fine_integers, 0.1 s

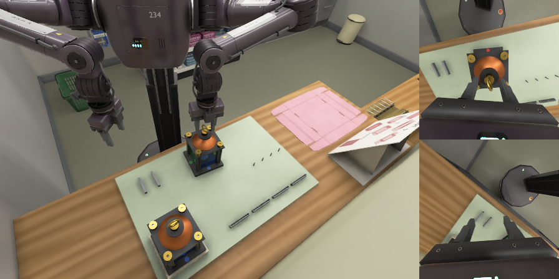R 390 -124 237, 0 0 -100, -94 33 0, 65. L 366 184 221, 0 0 -100, -18 98 0, 47. Base. Camera 888 112 818, -62 11 -78, 10 99 6
39022,-12379,23687,-18143,25612,4,6484,36562,18412,22128,-2809,31276,-40,4747,0,0,0

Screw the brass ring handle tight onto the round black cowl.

39033,-12375,23677,-18141,25607,3,6484,36543,18460,22060,-9120,30054,-34,747,0,-2,-3
